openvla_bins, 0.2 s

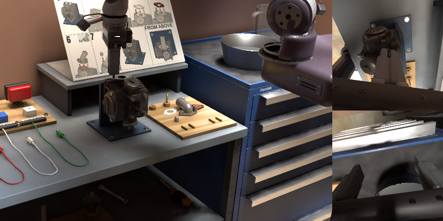R 412 -211 1762, -6 92 40, -80 19 -56, 94. L -145 -114 1530, -5 92 40, -26 -40 88, 4. Base. Camera 703, 6 -92 -40

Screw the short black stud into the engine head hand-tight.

128 128 128 128 128 128 255 128 128 128 128 128 127 1 128 128 128
